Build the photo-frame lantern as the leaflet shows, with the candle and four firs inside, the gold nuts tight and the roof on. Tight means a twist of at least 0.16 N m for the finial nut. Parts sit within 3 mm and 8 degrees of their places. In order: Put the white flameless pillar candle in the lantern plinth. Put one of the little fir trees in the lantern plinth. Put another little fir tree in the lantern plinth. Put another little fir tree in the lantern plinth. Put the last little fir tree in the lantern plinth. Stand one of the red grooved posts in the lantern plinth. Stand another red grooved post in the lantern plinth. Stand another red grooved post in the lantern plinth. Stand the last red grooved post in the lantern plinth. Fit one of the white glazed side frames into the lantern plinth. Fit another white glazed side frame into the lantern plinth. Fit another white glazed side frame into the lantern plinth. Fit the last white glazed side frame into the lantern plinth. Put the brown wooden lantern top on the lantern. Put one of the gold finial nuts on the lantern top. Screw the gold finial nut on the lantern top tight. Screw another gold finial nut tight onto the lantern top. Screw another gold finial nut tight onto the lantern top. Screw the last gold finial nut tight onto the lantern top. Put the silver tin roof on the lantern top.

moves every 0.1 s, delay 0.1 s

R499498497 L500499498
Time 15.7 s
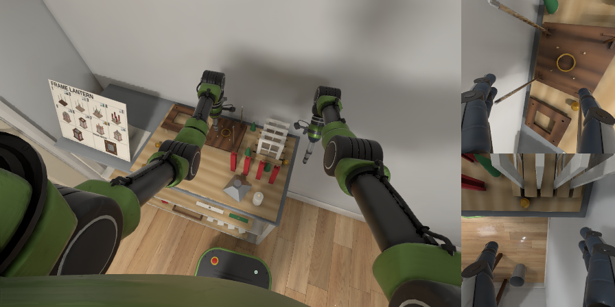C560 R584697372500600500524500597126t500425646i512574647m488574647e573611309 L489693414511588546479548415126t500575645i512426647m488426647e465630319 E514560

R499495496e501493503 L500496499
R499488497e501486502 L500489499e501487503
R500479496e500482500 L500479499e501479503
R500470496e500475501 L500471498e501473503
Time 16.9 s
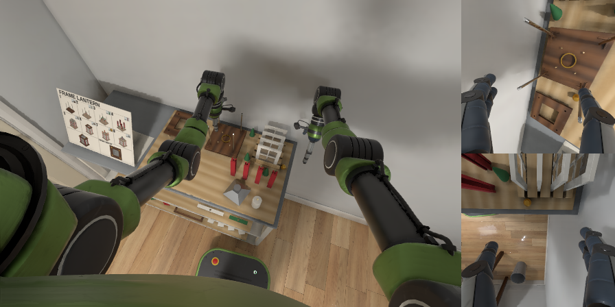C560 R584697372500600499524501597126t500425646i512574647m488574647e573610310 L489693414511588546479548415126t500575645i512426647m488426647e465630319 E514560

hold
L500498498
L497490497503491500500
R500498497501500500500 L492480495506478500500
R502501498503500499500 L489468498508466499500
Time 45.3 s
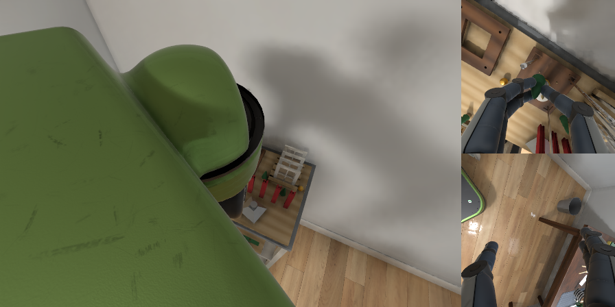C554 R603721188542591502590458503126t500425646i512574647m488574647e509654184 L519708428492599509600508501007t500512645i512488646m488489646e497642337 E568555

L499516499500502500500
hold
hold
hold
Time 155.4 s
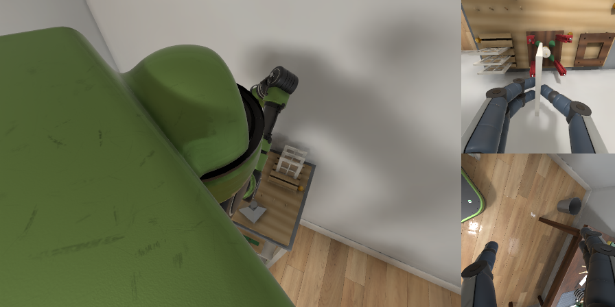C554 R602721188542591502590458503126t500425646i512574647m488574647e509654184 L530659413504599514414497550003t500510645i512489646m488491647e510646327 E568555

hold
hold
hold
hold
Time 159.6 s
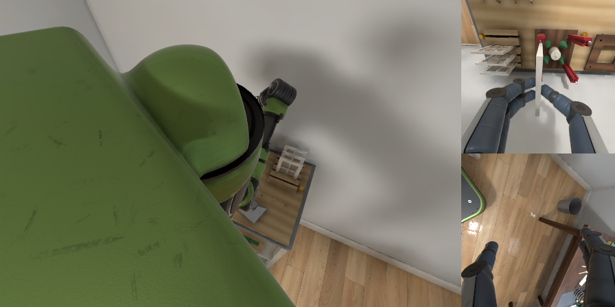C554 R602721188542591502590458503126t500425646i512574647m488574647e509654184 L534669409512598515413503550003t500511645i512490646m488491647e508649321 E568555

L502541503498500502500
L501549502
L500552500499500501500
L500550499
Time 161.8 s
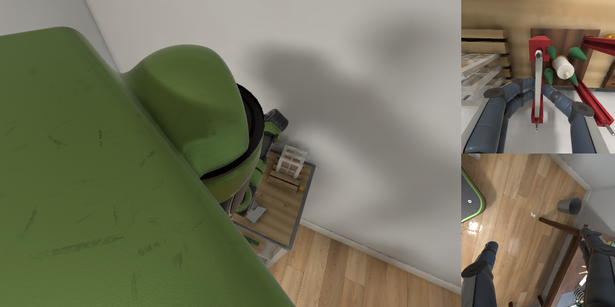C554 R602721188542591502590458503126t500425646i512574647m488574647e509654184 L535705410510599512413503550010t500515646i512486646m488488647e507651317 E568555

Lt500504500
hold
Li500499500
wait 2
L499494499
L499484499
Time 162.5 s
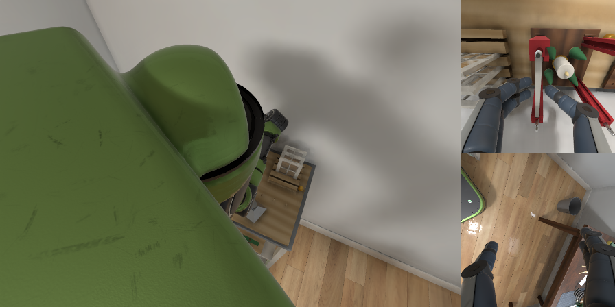C554 R602721188542591502590458503126t500425646i512574647m488574647e509654184 L535705410510599512413503550020t500519646i512482646m488482647e507651318 E568555

L504476496500508500500
L513475491500521500500
L525479484499535500500
L534485478499543500500
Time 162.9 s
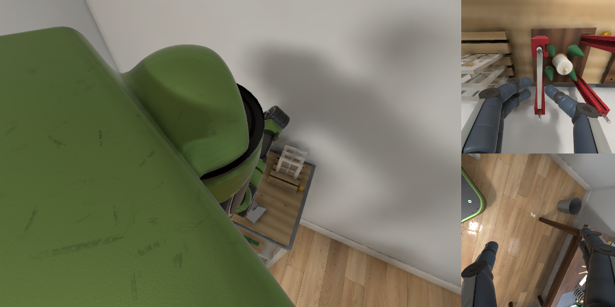C554 R602721188542591502590458503126t500425646i512574647m488574647e509654184 L536700410511599511417503555020t500519646i512482646m488482647e506651317 E568555

L541490474499547499500
L545494471500548499500
L547498471500548499500
L547501471500548499500
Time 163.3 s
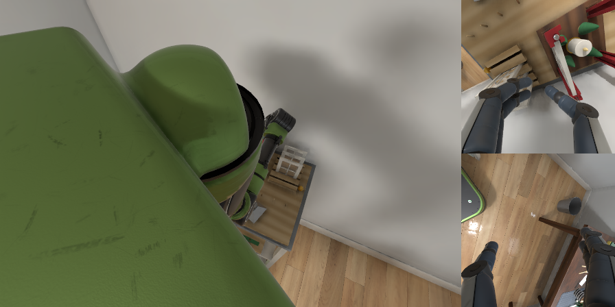C554 R602721188542591502590458503126t500425646i512574647m488574647e509654185 L548696402514599503452504588020t500519646i512482646m488482647e506653311 E568555

L547504471499547500500
L545507472499546500500
L541510475499544500500
L534513479499543499500
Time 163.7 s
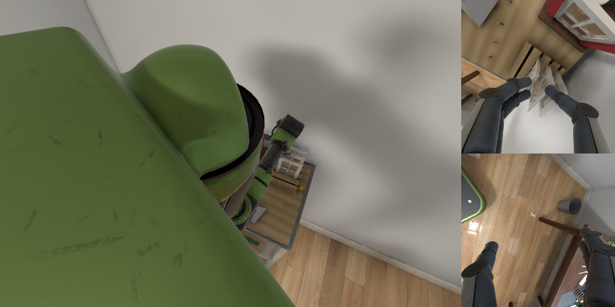C554 R602721188542591502590458503126t500425646i512574647m488574647e509654185 L563697393513599495501505600020t500519646i512482646m488482647e506653308 E568555

L524512486500535499500
L514509491500522499500
hold
hold
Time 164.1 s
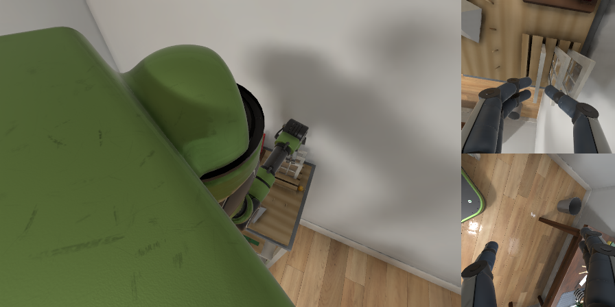C554 R602721188542591502590458503126t500425646i512574647m488574647e509654185 L572701388510599490541505591020t500519646i512482646m488482647e508653309 E568555

hold
hold
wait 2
L499505500
L498512499
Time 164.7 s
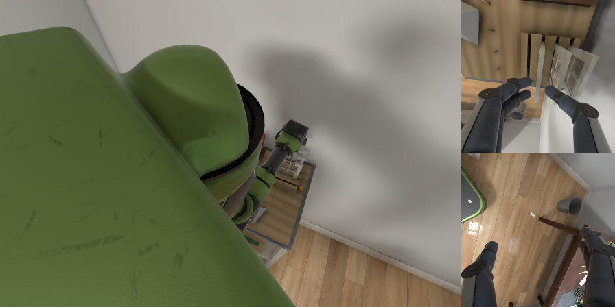C554 R602721188542591502590458503126t500425646i512574647m488574647e509654185 L573702388510599489543505590020t500519646i512482646m488482647e508653309 E568555

L498516499500501500500
L498517499
L498514499
L499511500
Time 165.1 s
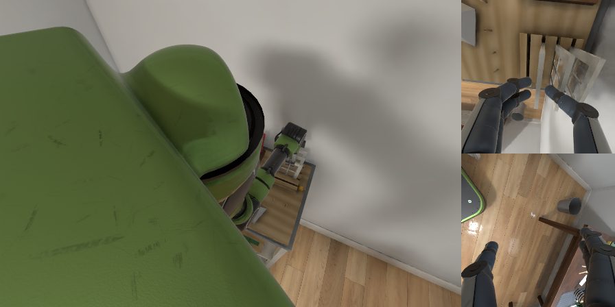C554 R602721188542591502590458503126t500425646i512574647m488574647e509654185 L573706388510599489544505590020t500519646i512482646m488482647e507653309 E568555

L499507499
hold
hold
L499500499t500496500i500504500m500505500
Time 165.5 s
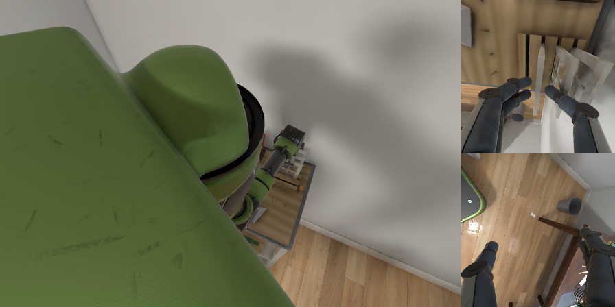C554 R602721188542591502590458503126t500425646i512574647m488574647e509654185 L573709388510599489544505590020t500519646i512482646m488482647e507653309 E568555

Lt500495500i500505500m500506500
Lt500495500
Lt500495500i500505500m500506500
Lt500495500i500505500m500506500
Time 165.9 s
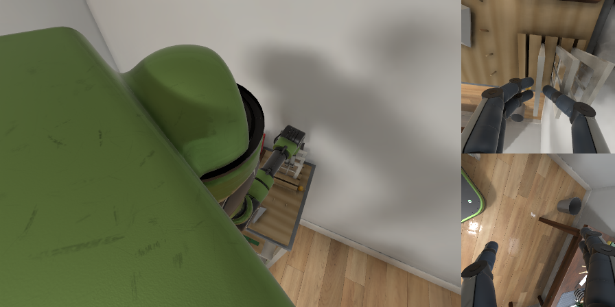C554 R602721188542591502590458503126t500425646i512574647m488574647e509654185 L572709388510599489544505590012t500515646i512485646m488487647e507653309 E568555

Lt500495500i500505500m500506500
Lt500499500i500505500m500501500
Li500502500m500501499
Lt500493497i500504498m500507497
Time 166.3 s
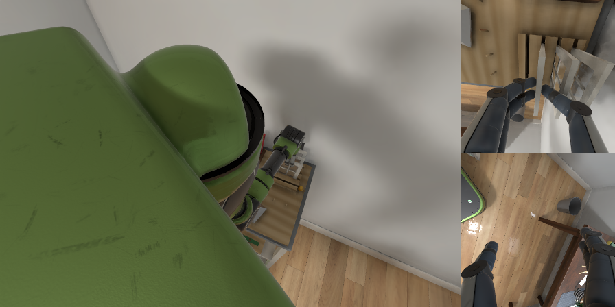C554 R602721188542591502590458503126t500425646i512574647m488574647e509654185 L572709388510599489544505590005t500512646i512490647m488490648e507653309 E568555

Lt500486494i500508496m500511495
Lt500482491i500511494m500514494
hold
Lt500484492i500511495m500514494
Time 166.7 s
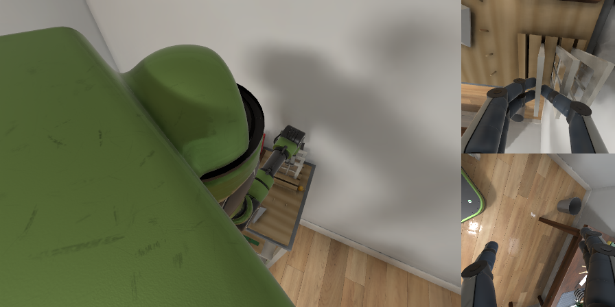C554 R602721188542591502590458503126t500425646i512574647m488574647e509654184 L572709388510599489544505590002t500510645i512490646m488491647e507653309 E568555

Lt500485493i500512495
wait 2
L499489499t500486494i500511496m500513495
L499478499t500487494i500510496m500512495
L499464499500499500500t500488495i500509496
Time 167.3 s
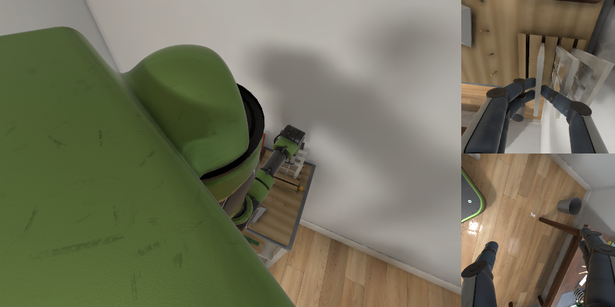C554 R602721188542591502590458503126t500425646i512574647m488574647e509654184 L572708388510599489544505590002t500510645i512490646m488491647e507653309 E568555

L499453500500497500500t500489495m500511495
L496442500499493500500
L492434501499489500500i500508497m500510496
L485430504499484500500
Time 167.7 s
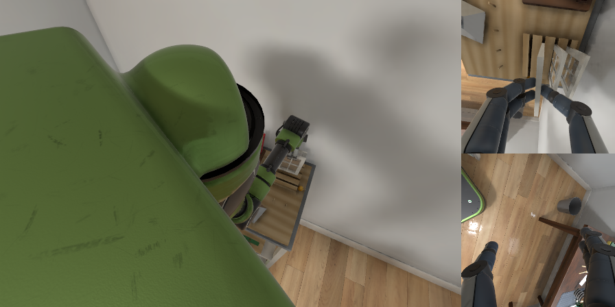C554 R602721188542591502590458503126t500425646i512574647m488574647e509654185 L572694388511599489540505591003t500511645i512490646m488491647e508653309 E568555

L478429508499480501500
L469433513499475501500t500490496
L461439519499471500500
L452449525500467500500
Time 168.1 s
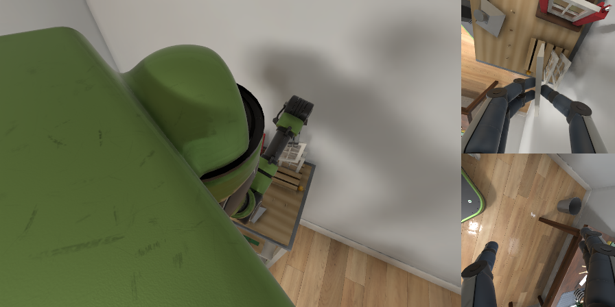C554 R602721188542591502590458503126t500425646i512574647m488574647e509654185 L565672391513599491519506598003t500511645i512490646m488491647e509651313 E568555

L446458530500463500500
L441469534500461501500
L437477536500460501500
L435485537501460501500
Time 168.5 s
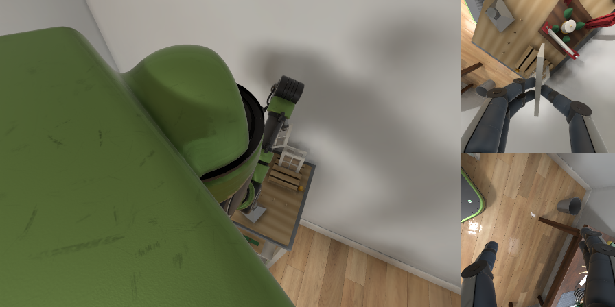C554 R602721188542591502590458503126t500425646i512574647m488574647e509654185 L549660400516599497481506598003t500511645i512490646m488491647e509649319 E568555

L434491536501460501500
L436496534501461501500
L439499532500463501500
L446503528500467501500
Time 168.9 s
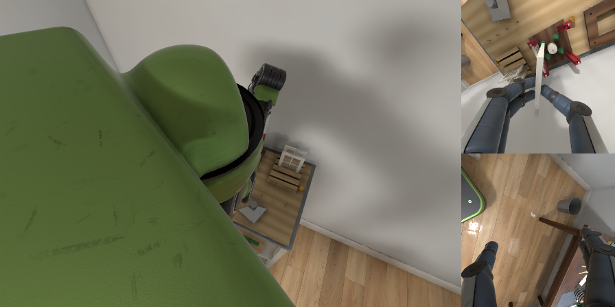C554 R602721188542591502590458503126t500425646i512574647m488574647e509654184 L529657412515599504441506581003t500511645i512490646m488491647e507647326 E568555

L453505524500470501500
L463508519500471501500
L472508514501473501500
L482506508501480501500
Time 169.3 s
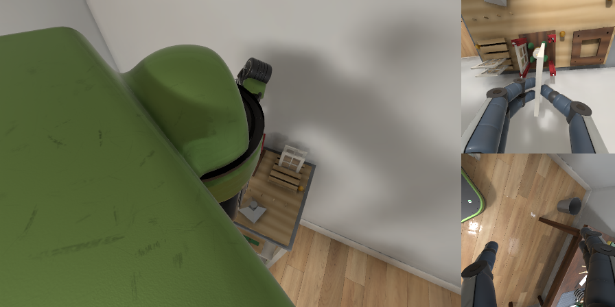C554 R602721188542591502590457503126t500425646i512574647m488574647e509654184 L515659420513599508418506557003t500511645i512490646m488491647e504645332 E568555

hold
hold
hold
hold
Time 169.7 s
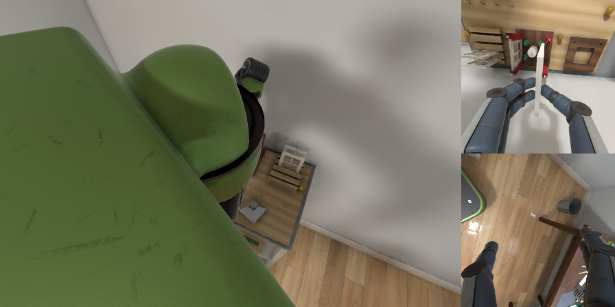C554 R602721188542591502590458503126t500425646i512574647m488574647e509654184 L512660422511599510411505545003t500511645i512490646m488491647e503644333 E568555

L494499498501500498500
L489500498502501497500
L485502498503501497500
L485503498503501497500
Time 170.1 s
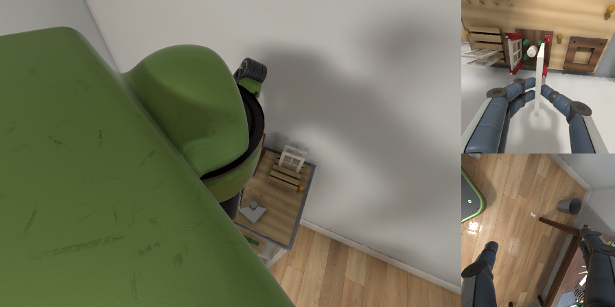C554 R602721188542591502590458503126t500425646i512574647m488574647e509654184 L510661422512599511411506546003t500511645i512490646m488491647e502644333 E568555

L489507499
L493509499
L497511499
L499512499
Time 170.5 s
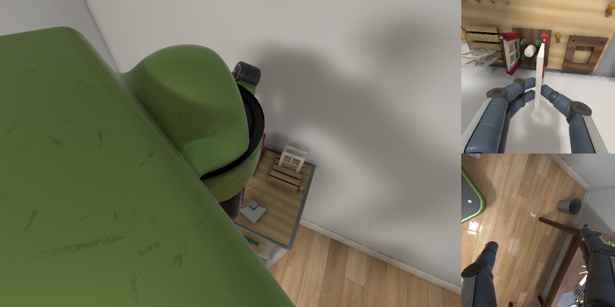C554 R603721188542591502590457503126t500425646i512574647m488574647e509654184 L507663422515598513412507546003t500511645i512490646m488491647e500646331 E568555

hold
L499505498
L499501498
hold
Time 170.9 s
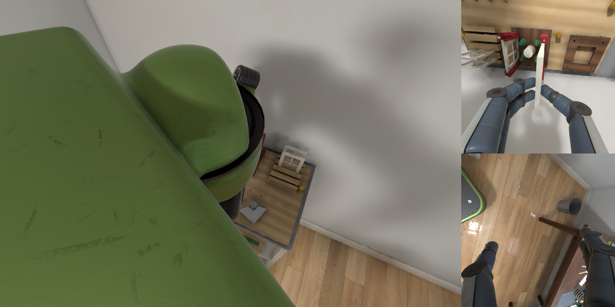C554 R602721188542591502590458503126t500425646i512574647m488574647e509654184 L507666422515598513412507546003t500511645i512490646m488491647e500646330 E568555

hold
L500499499
L500500500501500500500
L499501499
L499502499
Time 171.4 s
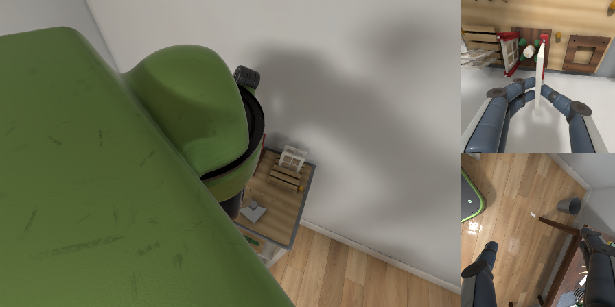C554 R603721188542591502590458503126t500425646i512574647m488574647e509654184 L507666422515598514412507546003t500511645i512490646m488491647e500646330 E568555

L498501497
L498501496
L498501496
L499502497
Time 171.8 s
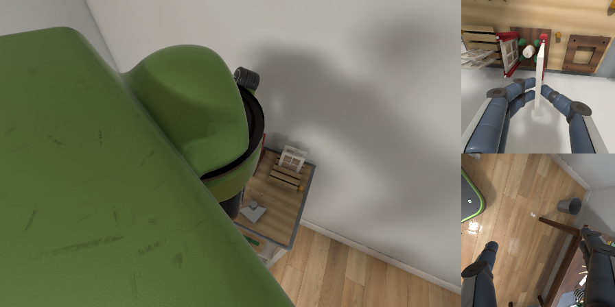C554 R602721188542591502590458503126t500425646i512574647m488574647e509654184 L507667422515598514412507546003t500511645i512490646m488491647e500647329 E568555

L499503498
L500503499
hold
hold
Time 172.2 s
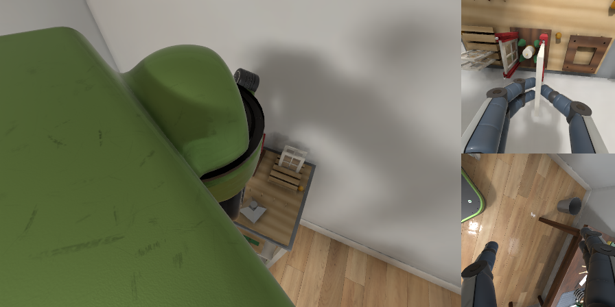C554 R603721188542591502590458503126t500425646i512574647m488574647e509654184 L507668422515598514412507546003t500511645i512490646m488491647e499647328 E568555

Li500509496
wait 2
L500508500499500501500
L500518501498500501500
L501531502497500501500
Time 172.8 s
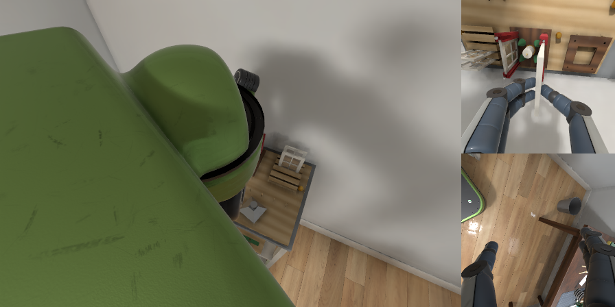C554 R603721188542591502590458503126t500425646i512574647m488574647e509654184 L507669422514598514412506546003t500511645i512490646m488491647e499647328 E568555

L501541503
L501548502499500501500
L500552500
L500551498
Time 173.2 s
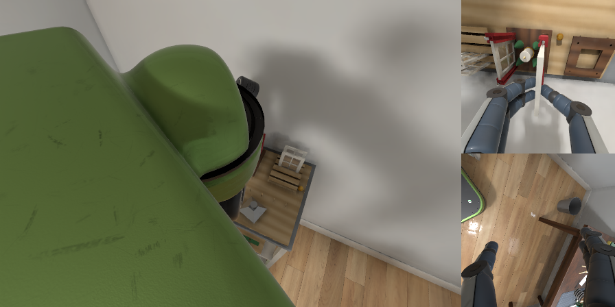C554 R603721188542591502590458503126t500425646i512574647m488574647e509654184 L507681423513599511412507546003t500511645i512490646m488491647e499647327 E568555

L500547498500500500500
L500539498
L499533498
L499525498
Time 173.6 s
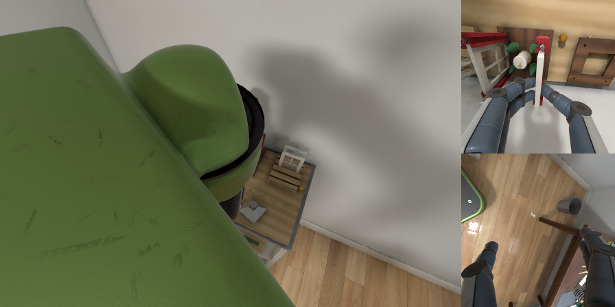C554 R602721188542591502590458503126t500425646i512574647m488574647e509654184 L507696423513599510412507546003t500511645i512490646m488491647e499649325 E568555

L499519498
L499513498
L499510498
hold
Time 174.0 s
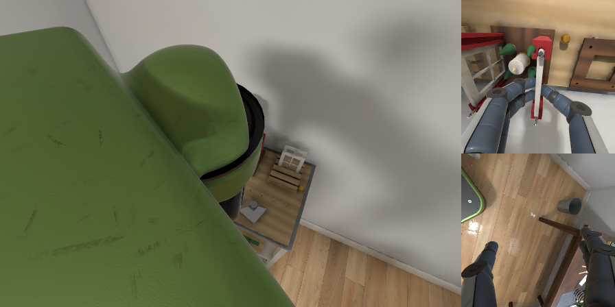C554 R603721188542591502590458503126t500425646i512574647m488574647e509654184 L507704423513599510412507546003t500511645i512490646m488491647e499649324 E568555

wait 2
Lt500493497i500507497m500507497
Lt500498499i500502499m500502499
Lt500501500i500499500m500499500
Lt500502500i500498500m500498500
Lt500503500i500497500m500497500
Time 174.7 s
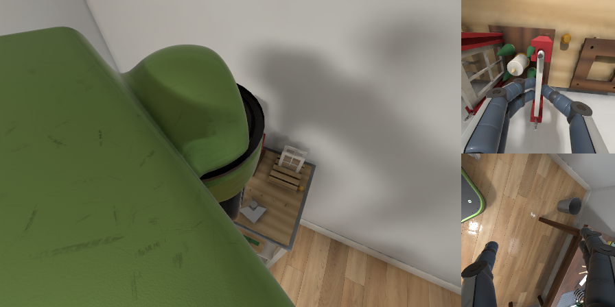C554 R603721188542591502590458503126t500425646i512574647m488574647e509654184 L507705423513599511412506546005t500512645i512490646m488490647e499649325 E568555

Lt500504500i500496500m500496500
Lt500507500i500493500m500492500
Lt500505500
hold
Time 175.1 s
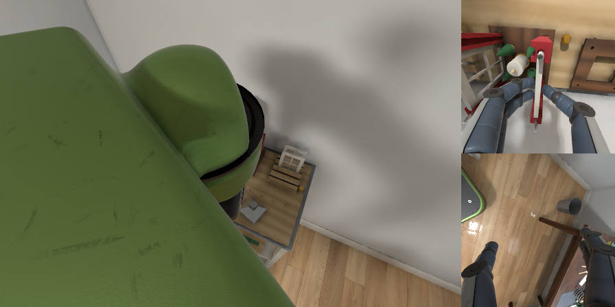C554 R603721188542591502590458503126t500425646i512574647m488574647e509654184 L507705423513599511412507546013t500516645i512485646m488486647e499649324 E568555

hold
hold
hold
L500497499
L500489499
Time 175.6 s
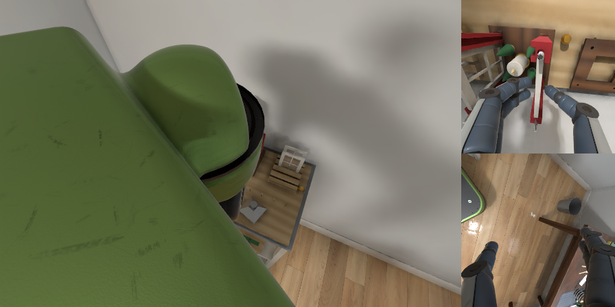C554 R603721188542591502590458503126t500425646i512574647m488574647e509654184 L507705423513599511412507546021t500519645i512481646m488481647e499649324 E568555

L502479498500502500500m500501499
L512473495500511500500
L526472490500520500500
L543476484500527500500
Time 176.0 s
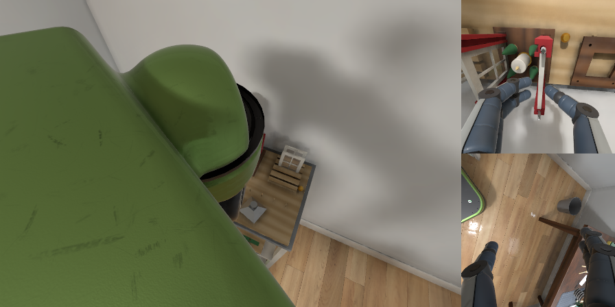C554 R603721188542591502590458503126t500425646i512574647m488574647e509654184 L509700423513599510414506551020t500519645i512481646m488482646e499649324 E568555

L555480481500530500500
L563484478500530500500
L565487477500529500500
L567490477500528500500
